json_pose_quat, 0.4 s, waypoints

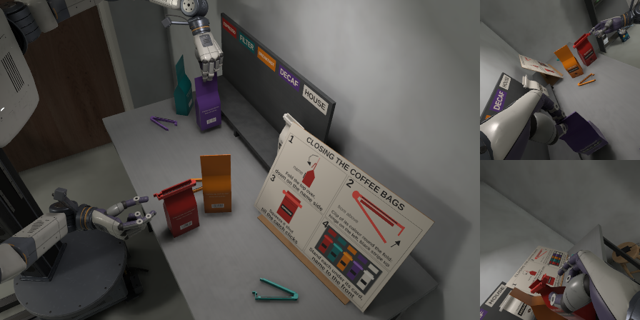R 489 -187 147, 83 55 8, 55 -84 0, 22, tips 15 21 125, 15 73 125, 7 44 74, -10 40 66, -21 40 59. L 595 293 238, 0 0 -100, -48 88 0, 0, tips 15 -39 124, 23 -51 125, 8 -50 125, -10 -40 60, -21 -40 55. Base. Camera 745 -743 891, -2 71 -71, 100 4 1
{"right": {"position": [0.489, -0.187, 0.147], "rotation": [0.210, -0.648, -0.194, -0.706], "gripper": 0.022, "thumb": [0.015, 0.021, 0.125], "index": [0.015, 0.073, 0.125], "middle": [0.007, 0.044, 0.074], "ring": [-0.010, 0.040, 0.066], "little": [-0.021, 0.040, 0.059]}, "left": {"position": [0.595, 0.293, 0.238], "rotation": [0.001, -0.247, 0.969, -0.002], "gripper": 0.000, "thumb": [0.015, -0.039, 0.124], "index": [0.023, -0.051, 0.125], "middle": [0.008, -0.050, 0.125], "ring": [-0.010, -0.040, 0.060], "little": [-0.021, -0.040, 0.055]}, "base": [0.000, 0.000, 0.000]}

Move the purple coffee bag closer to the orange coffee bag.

{"right": {"position": [0.489, -0.188, 0.147], "index": [0.015, 0.073, 0.126], "middle": [0.006, 0.043, 0.074], "ring": [-0.010, 0.040, 0.065], "little": [-0.021, 0.040, 0.060]}, "left": {"position": [0.603, 0.213, 0.254], "rotation": [0.004, -0.428, 0.904, -0.003], "thumb": [0.017, -0.057, 0.116], "index": [0.021, -0.041, 0.122], "middle": [0.005, -0.041, 0.120], "ring": [-0.010, -0.041, 0.057], "little": [-0.021, -0.040, 0.052]}}
